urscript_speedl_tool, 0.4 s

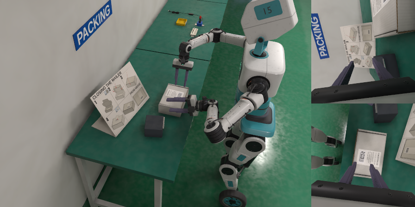R 170 1197 1490, -7 98 -20, -95 -1 31, 50. L 90 1165 1247, -92 24 30, 23 97 -7, 70. Base. Camera 1341, 0 68 73, 100 0 0

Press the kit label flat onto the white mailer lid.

speedl(in_tool([-0.194, -0.040, -0.149, 0.01, -0.01, 0.00]), a=5) # right
rq_move(119) # right
speedl(in_tool([0.001, 0.000, 0.001, 0.00, 0.00, 0.00]), a=5) # left
rq_move(115) # left
set_base([0.000, 0.000, 0.000])
